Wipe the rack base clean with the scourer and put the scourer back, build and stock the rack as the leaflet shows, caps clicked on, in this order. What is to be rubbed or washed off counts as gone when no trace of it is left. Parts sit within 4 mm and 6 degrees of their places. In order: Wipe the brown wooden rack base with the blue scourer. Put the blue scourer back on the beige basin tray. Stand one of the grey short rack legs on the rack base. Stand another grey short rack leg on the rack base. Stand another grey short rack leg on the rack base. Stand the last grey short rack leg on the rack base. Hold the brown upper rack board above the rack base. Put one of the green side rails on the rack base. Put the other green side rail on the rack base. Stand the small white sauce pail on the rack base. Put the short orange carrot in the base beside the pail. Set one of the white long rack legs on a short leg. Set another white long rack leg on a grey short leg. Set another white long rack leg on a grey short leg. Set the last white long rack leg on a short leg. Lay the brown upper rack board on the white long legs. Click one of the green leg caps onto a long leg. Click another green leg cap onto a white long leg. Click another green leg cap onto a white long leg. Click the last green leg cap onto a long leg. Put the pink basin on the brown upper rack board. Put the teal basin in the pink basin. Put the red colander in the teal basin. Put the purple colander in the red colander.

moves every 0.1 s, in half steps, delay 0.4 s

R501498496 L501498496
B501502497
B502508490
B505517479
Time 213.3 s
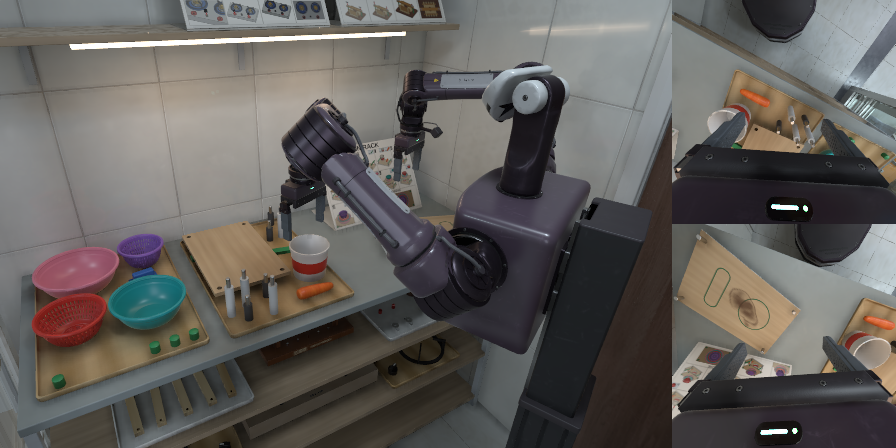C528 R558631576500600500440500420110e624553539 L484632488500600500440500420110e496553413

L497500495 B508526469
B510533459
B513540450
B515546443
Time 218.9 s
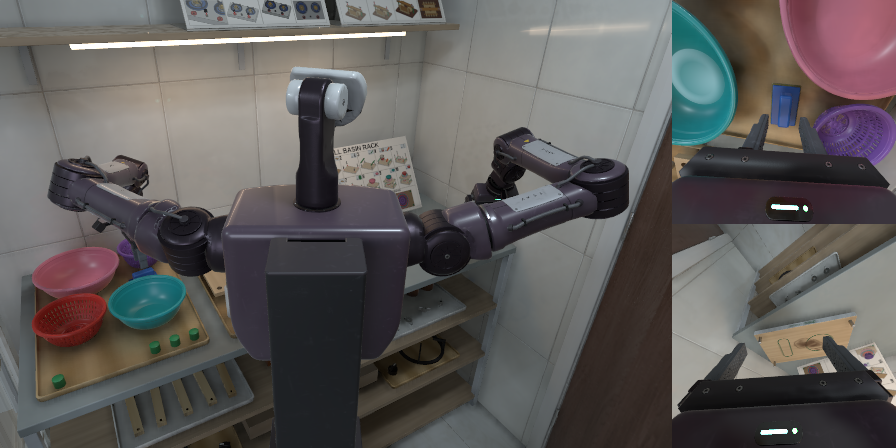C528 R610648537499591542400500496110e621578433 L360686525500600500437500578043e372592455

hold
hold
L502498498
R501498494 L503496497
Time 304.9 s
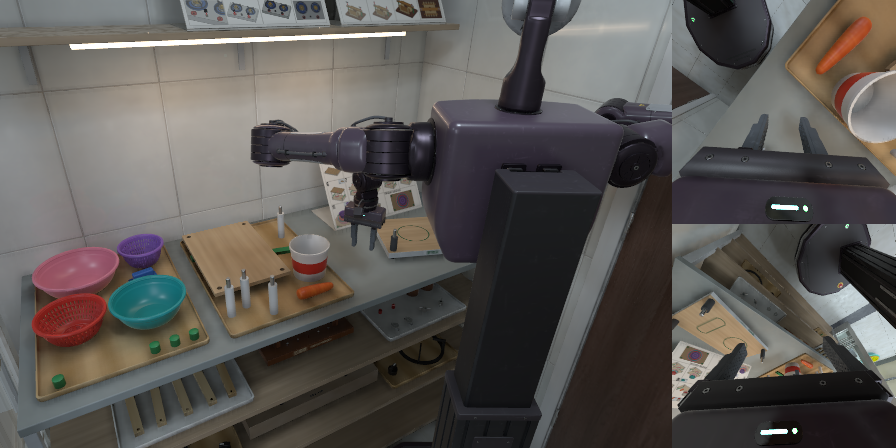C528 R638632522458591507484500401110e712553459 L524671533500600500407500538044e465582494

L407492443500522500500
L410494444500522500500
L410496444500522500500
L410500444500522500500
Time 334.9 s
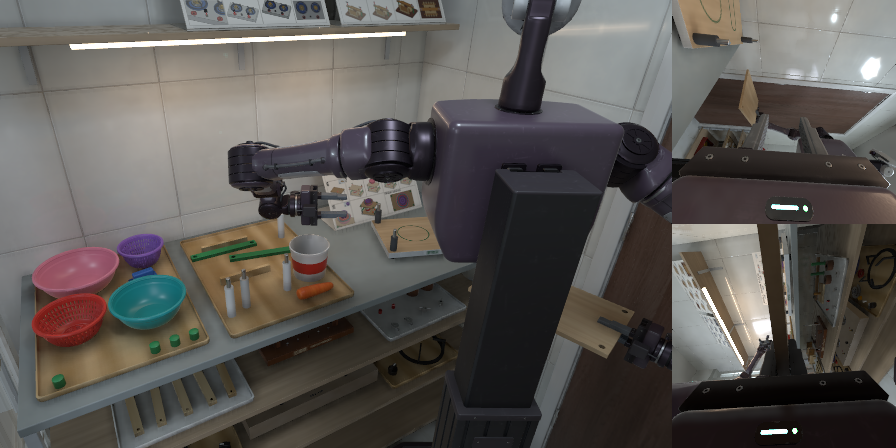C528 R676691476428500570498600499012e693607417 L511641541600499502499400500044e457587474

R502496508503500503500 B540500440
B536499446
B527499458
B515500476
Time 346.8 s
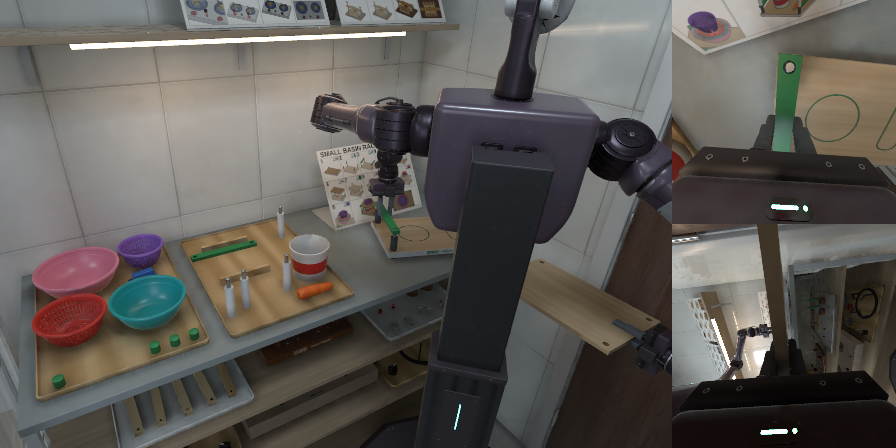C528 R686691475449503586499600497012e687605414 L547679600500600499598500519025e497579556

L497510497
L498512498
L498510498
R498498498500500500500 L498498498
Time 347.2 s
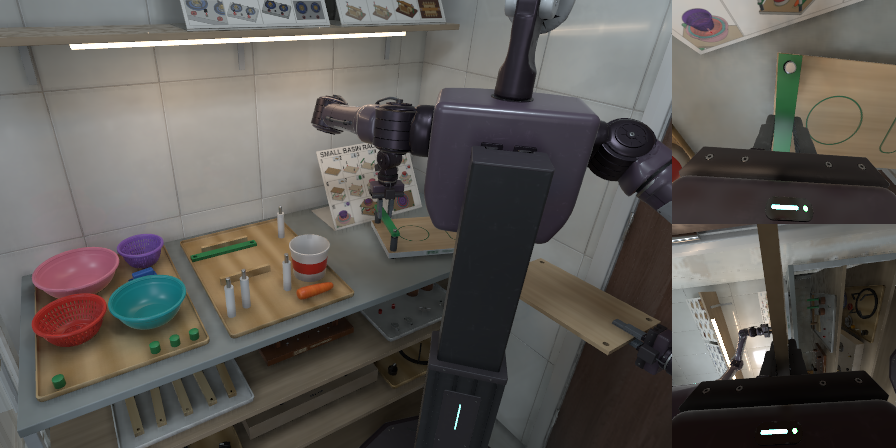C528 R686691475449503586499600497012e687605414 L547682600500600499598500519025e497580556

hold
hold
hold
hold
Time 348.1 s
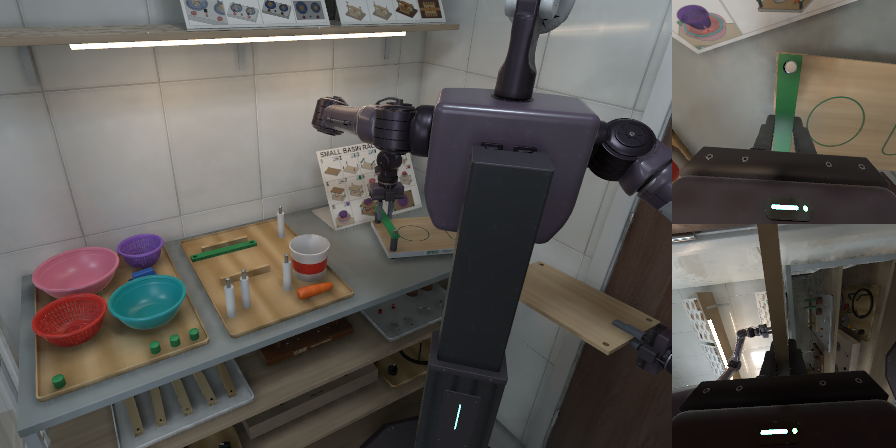C528 R686692475449505586501600494012e688604413 L547683600500600499598500519025e498581556

hold
R498494498507500503500 L498494498
R498492500511500504500 L498472498
R498490500515500505500 L493450497500498500500
R498490498513500503500 L478454493502492500500
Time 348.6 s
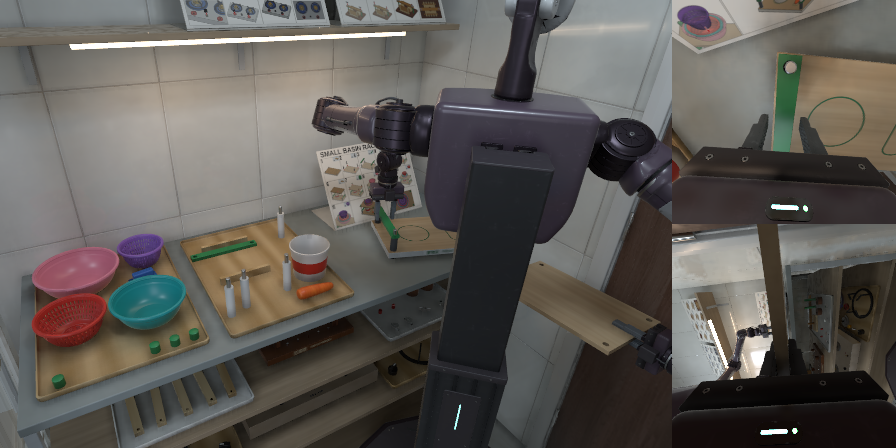C528 R686692475449505586501600494012e688604413 L547683600500600499598500519044e498581556

L461470488502484502500
L443486484501478504500
L433496484501474506500
L422502480503470505500
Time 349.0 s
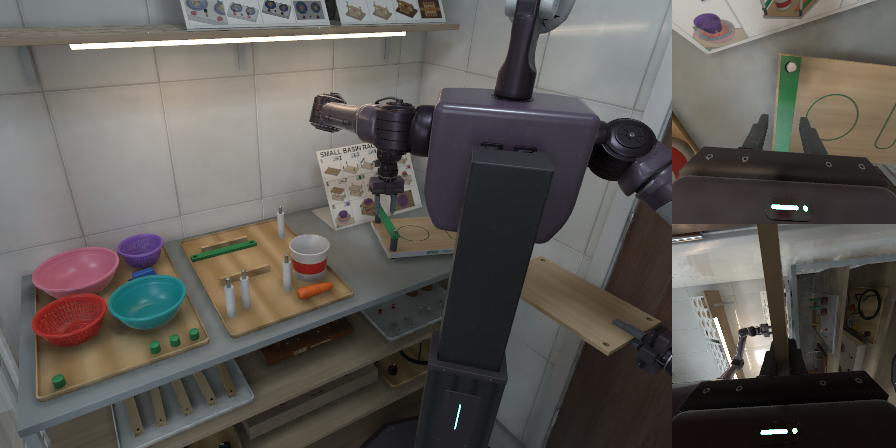C528 R686691476449500586499600500012e686607414 L545675600500600500598500522044e494577554

L413502478504466507500
L409504477504464507500
L411508477504466507500
L411510477502466508500
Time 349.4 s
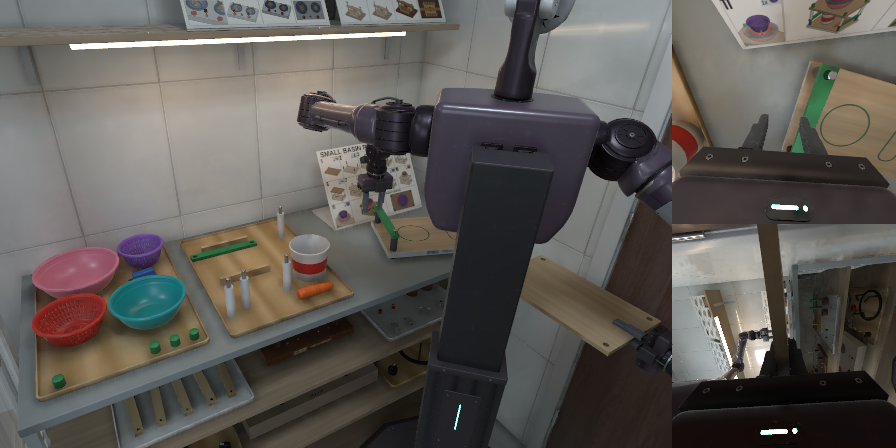C528 R686691475449500586500600500012e686607414 L531673596496600501592503540044e485576548

L411508477502464508500
L411508477504464507500
L413508476503466505500
L413508476503466505500
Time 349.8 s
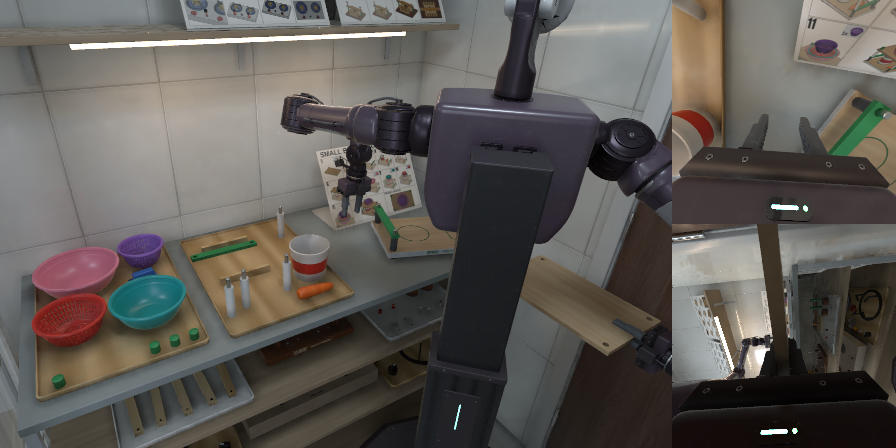C528 R686691475449500586500600500012e686607414 L512675591490599501577507563044e476576538

L411508477504466507500
L413508478504466507500
L413510476504464507500
L413508476504464507500
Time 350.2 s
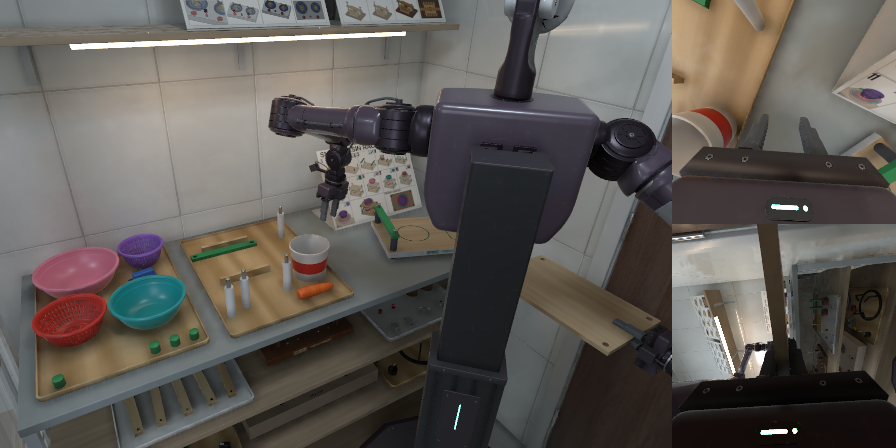C528 R686691475449500586500600500012e686607414 L492677586485599500557508582044e470575529

L413508476504464507500
L413508476504466507500
L412508474504466507500
L412508474504464507500
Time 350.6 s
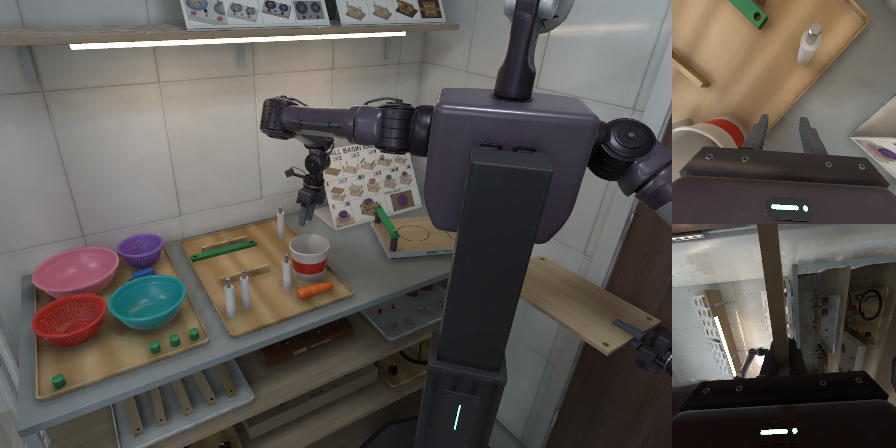C528 R686691475449500586500600500012e686607414 L473679581480598498532509594044e466574523

L413510476504464507500
L415512476504466507500
L415512476504466507500
L414514474502466508500
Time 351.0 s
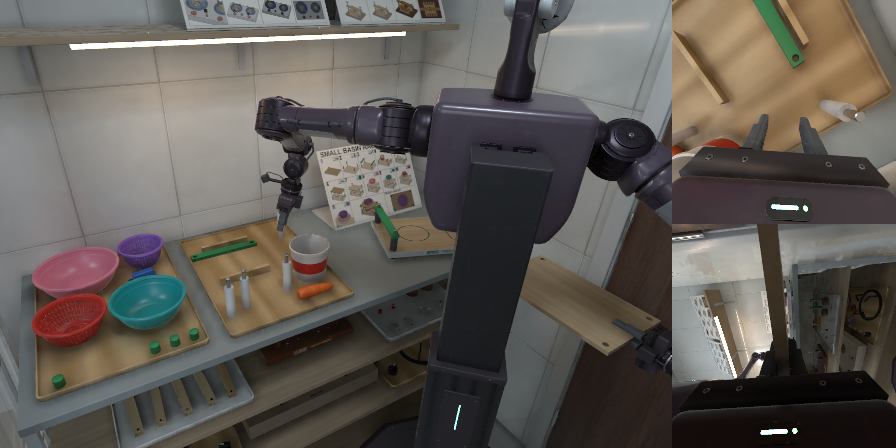C528 R686691475449500586500600500012e686607414 L454681576475597494505507600044e465573519

L415516476504466507500
L415516476504466507500e511512522
L419516475504466507500e515516531
L433510482504472507500
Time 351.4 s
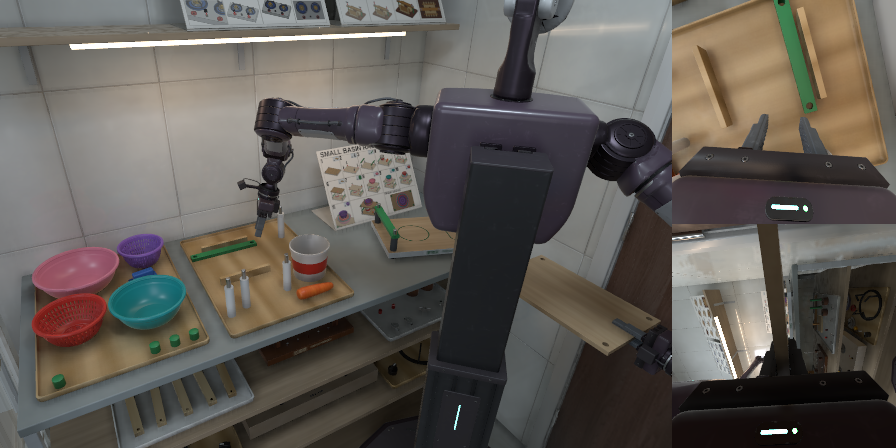C528 R686691475449500586500600500012e686607414 L434684570472595489478505597044e465575520

L449508485503480505500
L473504490502488502500
hold
hold
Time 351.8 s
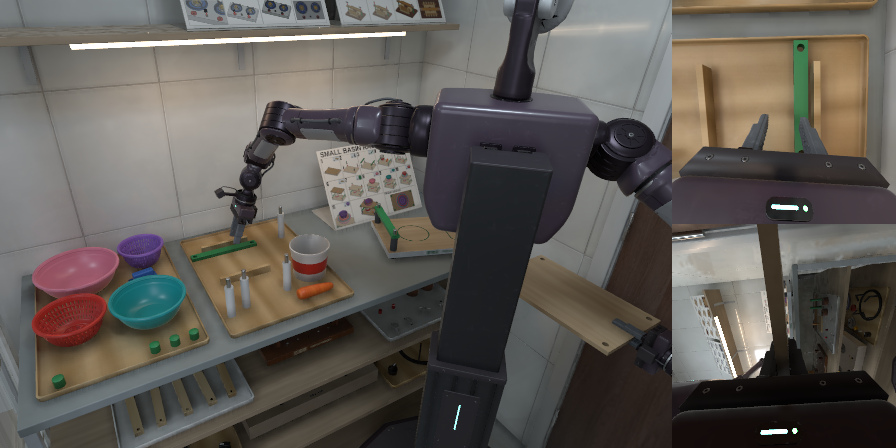C528 R686691476449500586500600500012e686607414 L417688566471594484455501589044e468578526

hold
hold
hold
hold
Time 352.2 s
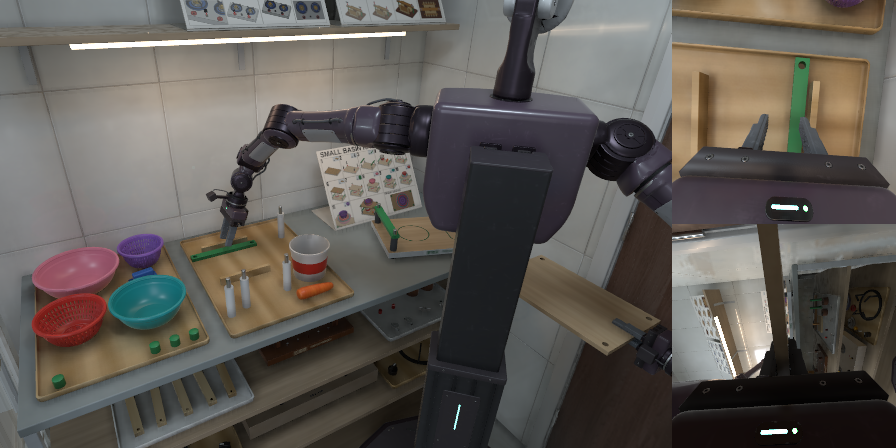C528 R686691475449500586500600500012e686607414 L414689565471594483450500587044e469580527

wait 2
L503516495498500502500
L503536495
L503542497
L502534498
L500520498
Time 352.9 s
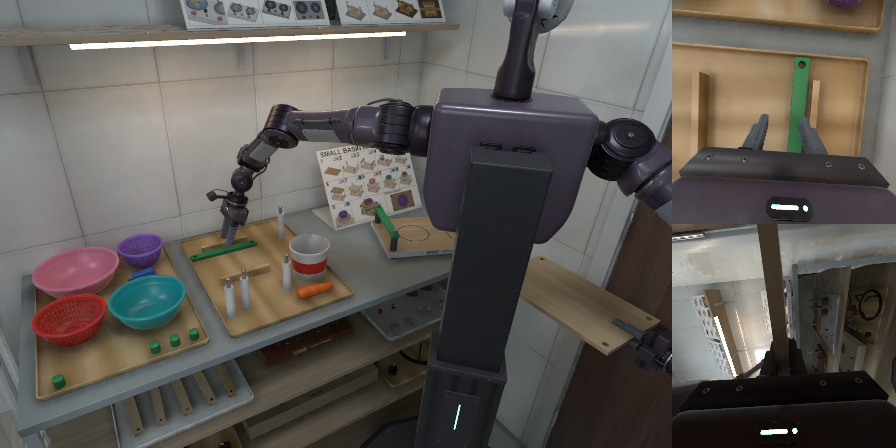C528 R686691475449500586500600500012e686607414 L414690564470594483450500587044e470581528

hold
hold
hold
hold
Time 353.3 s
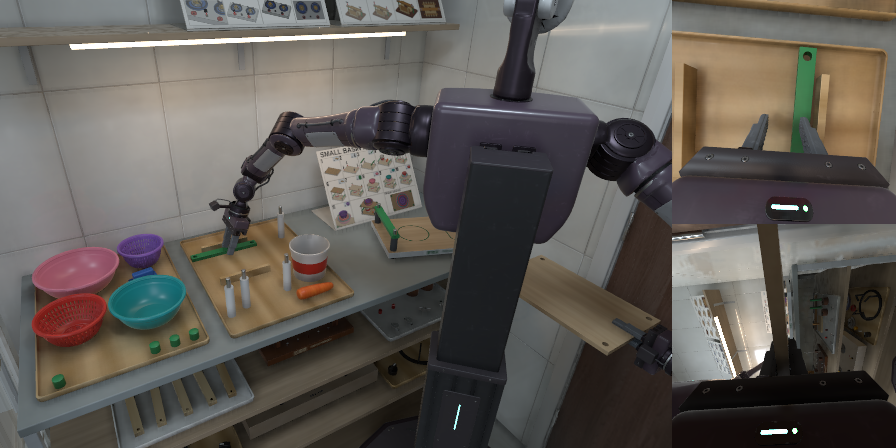C528 R686691476449500586500600500012e686607414 L414698565470594482450500587044e473587531

hold
hold
L500496498
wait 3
L500500498
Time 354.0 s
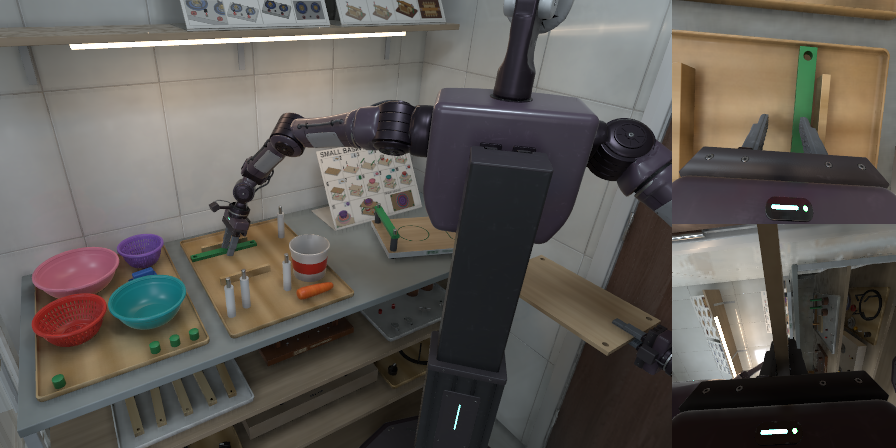C528 R686691476449500586500600500012e686607414 L414698564470594483450500587044e473587531

L500502498
L500504498
L502504498
L505504495
L514504491
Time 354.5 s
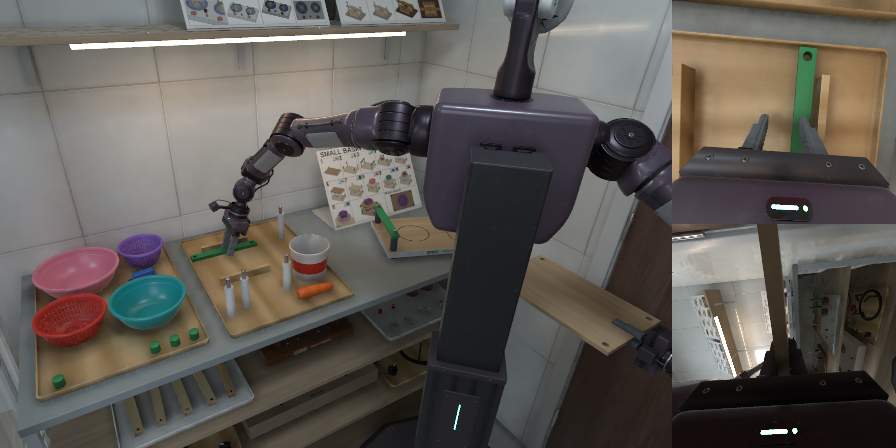C528 R686691475449500586500600500012e686607414 L414698564470594483450500587044e473587531

L522504487
L524504487
L524504487
L524504487
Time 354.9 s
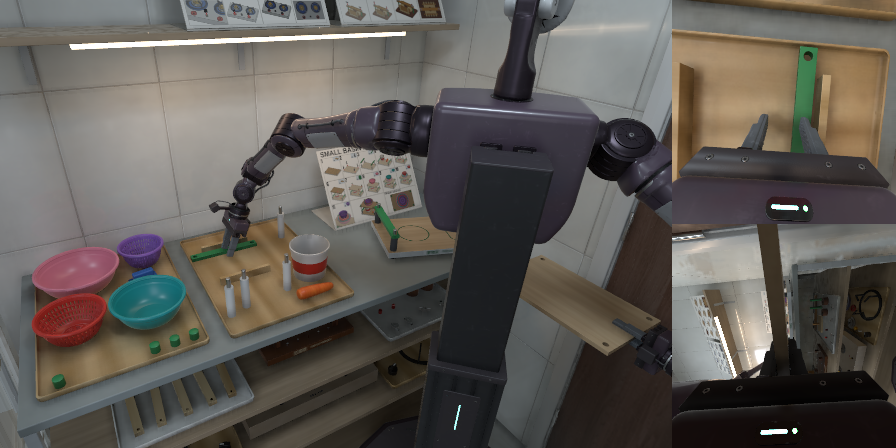C528 R686691475449500586500600500012e686607414 L415698564469594483450499587045e472586530

L520504489
L513504493
hold
hold
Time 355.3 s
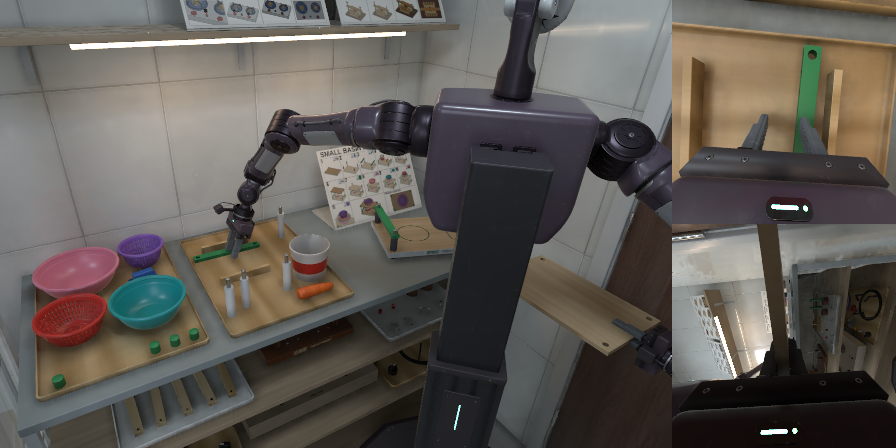C528 R686691475449500586500600500012e686607414 L419698562469594483450499587045e470583527

L502482502497502497500
L500460508497502495500
L491456523
L486468530
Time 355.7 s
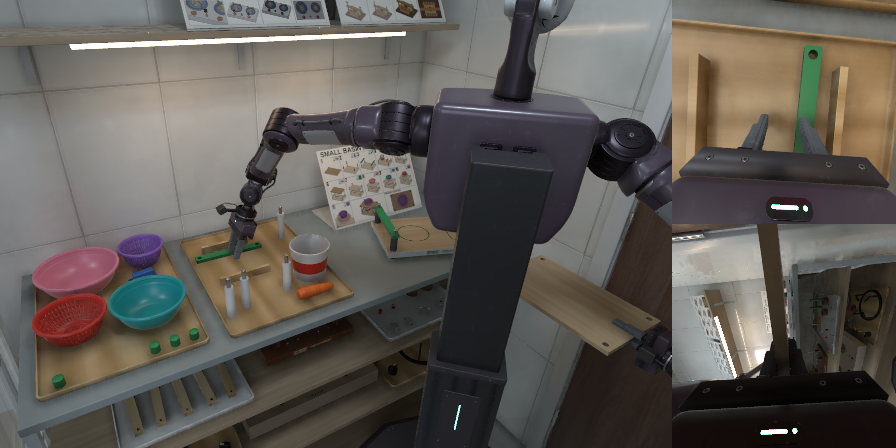C528 R686691475449500586500600500012e686607414 L420698561469594483450499586045e469582526

L490484521
hold
L500498498
hold
